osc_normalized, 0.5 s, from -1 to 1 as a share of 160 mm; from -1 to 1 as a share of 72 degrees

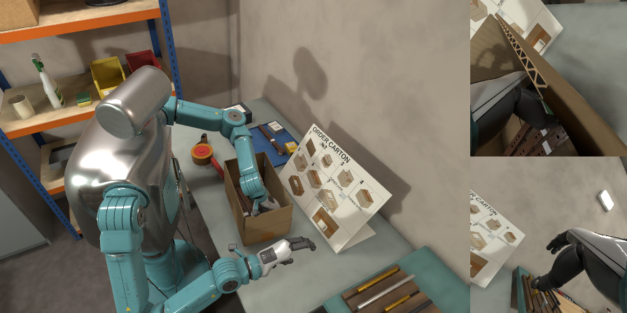R 549 -278 1010, 76 22 -61, 59 13 80, 70, tips 15 4 125, 21 89 125, 4 90 125. L 480 -48 833, -25 -7 -96, -94 -24 26, 46, tips 15 -16 125, 21 -77 125, 4 -78 125. Base. Camera 369 -682 1795, 1 72 -70, 100 -3 -2

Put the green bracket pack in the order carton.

[0.000, 0.000, 0.000, 0.000, 0.000, 0.000, -0.47, 0.000, 0.000, 0.000, 0.000, 0.000, 0.000, 0.000, 0.000, 0.000, 0.001, 0.000, -0.008, 0.000, 0.000, 0.000, -0.04, -0.025, 0.272, 0.088, 0.008, -0.190, 0.049, -0.003, -0.114, 0.030, 0.000, 0.000, 0.000]
